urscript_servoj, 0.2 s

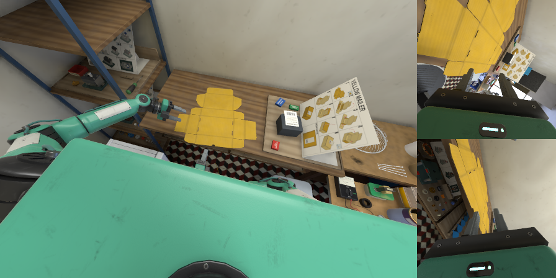R joints 28 0 -108 82 -53 -101 19, 400 110 67, 99 -1 -10, 10 -2 99, 34. L joints 25 60 -49 92 122 -44 19, 556 295 147, 27 -80 -54, 34 -44 83, 60. Torso joints 804. Base. Head 15 61. Camera 117 20 777, 46 12 -88, 26 -97 0
servoj([0.4969, 0.0060, -1.8911, 1.4252, -0.9218, -1.7551, 0.3345]) # right
rq_move(176) # right
servoj([0.4436, 1.0558, -0.8573, 1.6066, 2.1312, -0.7700, 0.3305]) # left
rq_move(116) # left
set_torso([0.804])
set_base([0.000, 0.000, 0.0000])
set_head([0.2600, 1.0690])

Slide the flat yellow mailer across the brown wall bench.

servoj([0.5761, 1.0112, -0.9897, 1.6283, 1.8590, -0.7266, 0.5246]) # left
rq_move(107) # left
set_base([0.000, 0.000, -0.0001])
set_head([0.2599, 1.0676])
